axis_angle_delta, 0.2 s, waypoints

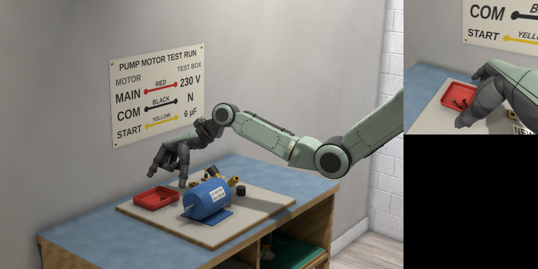R 848 56 91, 13 48 -87, 97 -26 0, 77, tips 20 -9 148, 23 120 150, 7 53 95, -13 49 80. Base. Camera 37 1484 751, 42 -86 -30, -90 -44 0

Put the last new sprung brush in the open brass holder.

position: 0.0 0.0 0.0; gripper: 8.1; thumb: 0.0 -0.3 -0.1; index: -0.3 0.5 -0.2; middle: 0.0 -0.1 -0.6; ring: 0.0 0.0 -0.1
base: 0.0 0.0 0.0
